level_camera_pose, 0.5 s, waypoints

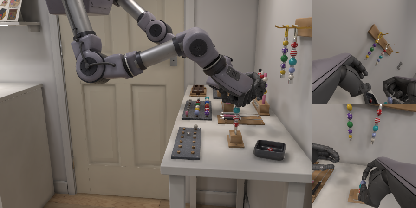R 231 221 819, 12 90 42, 91 7 -40, 3, tips 16 33 108, 22 58 109, 5 44 69, -12 41 60, -27 39 55. L 296 196 917, -17 19 -97, -93 29 22, 21, tips 15 -29 125, 22 -65 126, 5 -65 125, -12 -65 122, -32 -65 109. Base. Camera 338, -1 25 97, 100 2 0
R558555455512590542591507460003t500500500i500500500m500500500r500500500l500500500 L574549479483519403407529522021t500500500i500500500m500500500r500500500l500500500 B500500500

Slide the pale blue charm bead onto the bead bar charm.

R558555455512590542591507460000t500502499i500498500 L574549479483519403407529522020t500499500
